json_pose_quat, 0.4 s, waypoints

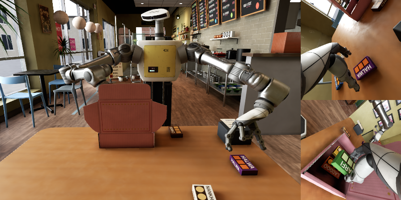R 597 -230 869, 33 0 -94, 0 100 -1, 53, tips 13 15 134, 25 84 135, 7 84 135, -11 46 60. L 811 273 834, 34 0 -94, 0 100 0, 104, tips 9 10 133, 26 -113 135, 7 -112 136, -11 -44 71. Base. Camera 1420 -92 1193, -96 2 -28, 2 100 0
{"right": {"position": [0.597, -0.230, 0.869], "rotation": [0.169, -0.002, 0.986, -0.002], "gripper": 0.053, "thumb": [0.013, 0.015, 0.134], "index": [0.025, 0.084, 0.135], "middle": [0.007, 0.084, 0.135], "ring": [-0.011, 0.046, 0.060]}, "left": {"position": [0.811, 0.273, 0.834], "rotation": [0.171, -0.002, 0.985, -0.001], "gripper": 0.104, "thumb": [0.009, 0.010, 0.133], "index": [0.026, -0.113, 0.135], "middle": [0.007, -0.112, 0.136], "ring": [-0.011, -0.044, 0.071]}, "base": [0.000, 0.000, 0.000]}

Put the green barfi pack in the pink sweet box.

{"right": {"position": [0.600, -0.226, 0.862], "rotation": [0.171, -0.002, 0.985, 0.000], "gripper": 0.038, "thumb": [0.012, 0.029, 0.132], "index": [0.025, 0.078, 0.135], "middle": [0.007, 0.075, 0.133], "ring": [-0.011, 0.046, 0.061]}, "left": {"position": [0.810, 0.272, 0.835], "thumb": [0.009, 0.011, 0.133], "index": [0.026, -0.113, 0.134]}}
